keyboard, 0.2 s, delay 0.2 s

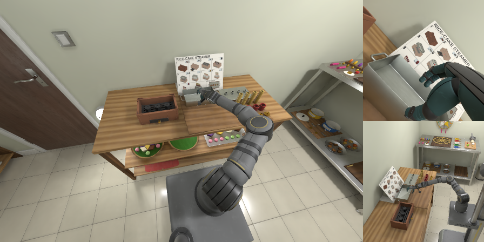R 138 604 710, -9 92 38, -24 -39 89, 52, tips 13 7 104, 21 71 105, 5 72 106. Base. Camera 711, 0 79 62, 100 0 0

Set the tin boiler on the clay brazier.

> f1
